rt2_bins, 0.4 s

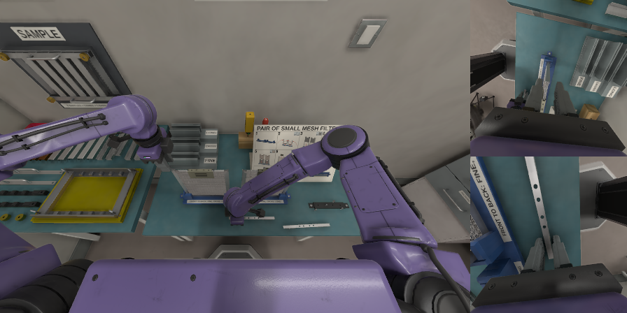R 295 -7 741, 0 0 -100, -100 0 0, 21. L 401 228 1011, 0 0 -100, 100 0 0, 26. Base. Head 0 55. Camera 122 0 1452, 57 0 -82, 0 -100 0

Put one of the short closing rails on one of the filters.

0 128 128 126 128 128 128 199 128 128 128 128 128 128 185 128 128 128 128 128
